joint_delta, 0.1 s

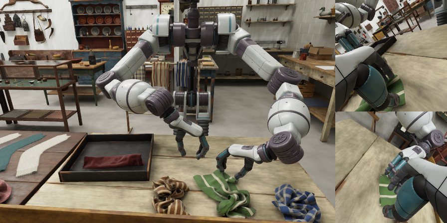R joints 70 30 -63 86 84 -65 -41, 703 9 915, 0 2 -100, 9 100 2, 40, tips 21 28 153, 30 88 155, 6 88 154. L joints 74 32 -72 54 123 -88 -106, 712 172 843, -14 -27 -95, 44 84 -31, 41, tips 21 -27 153, 29 -89 155, 6 -88 155. Torso joints 533. Base. Camera 1499 11 1402, -93 -11 -36, -11 99 -2

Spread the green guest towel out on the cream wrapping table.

R500500500500502498497499t500500500i500500500m500501500 L495496501492496501493499t500500500i500499500m500501500 B500500500
